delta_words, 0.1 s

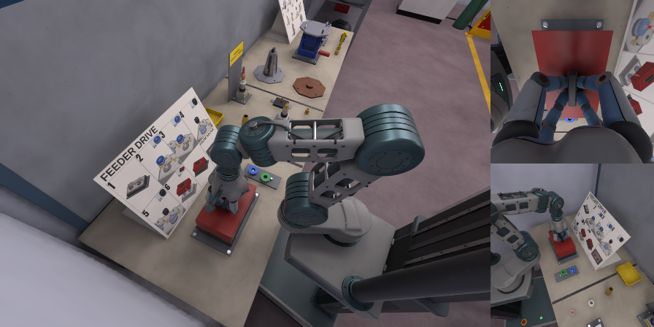R -8 629 297, 0 100 0, -34 0 94, 24, tips 0 -21 158, 22 0 157, 0 22 157, -21 0 157. Base. Camera 1529, 6 82 57, 100 -7 0

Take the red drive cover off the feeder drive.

R up 1 close 18t500528482i460500472m500460472r539500473 B500500500
